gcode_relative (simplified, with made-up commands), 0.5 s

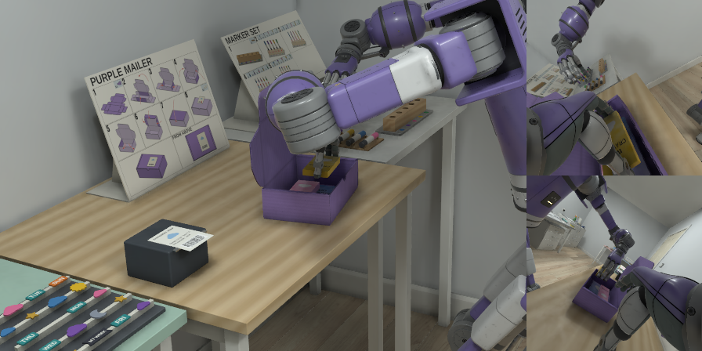R 433 -271 932, 1 40 -92, 3 92 40, 96, tips 16 -14 122, 21 108 123, 4 109 125, -12 109 120. L 392 -9 886, 0 -1 -100, 1 100 -1, 96, tips 15 12 123, 21 -100 126, 4 -99 125, -13 -99 122. Base. Camera -145 1705 1548, 35 -87 -36, -93 -35 -5

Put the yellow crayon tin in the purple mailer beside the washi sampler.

T2 G91 G1 X-0.7 Y-18.0 Z-13.5 A-0.2 B0.1 C0.5 S81.3
T2 M100 (thumb) -0.6 1.1 -0.1
T2 M100 (index) -0.7 -1.4 -0.1
T2 M100 (ring) 0.8 1.3 0.4
